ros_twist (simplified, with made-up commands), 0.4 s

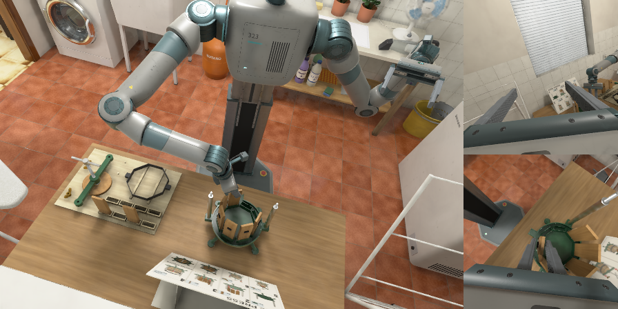R 483 -42 180, -12 35 -93, 95 32 0, 26. L 322 433 605, 87 -49 -7, -49 -86 -16, 128. Base. Camera 1039 -125 1148, -60 4 -80, -7 99 11

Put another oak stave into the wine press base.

right_twist: {linear: {x: 0.006, y: -0.106, z: 0.119}, angular: {x: 0.00, y: 0.00, z: -0.18}}
right_gripper: {position: 0.026}
left_twist: {linear: {x: 0.000, y: 0.000, z: 0.000}, angular: {x: 0.00, y: 0.00, z: 0.00}}
left_gripper: {position: 0.128}
cmd_vel: {linear: {x: 0.000, y: 0.000}, angular: {z: 0.000}}
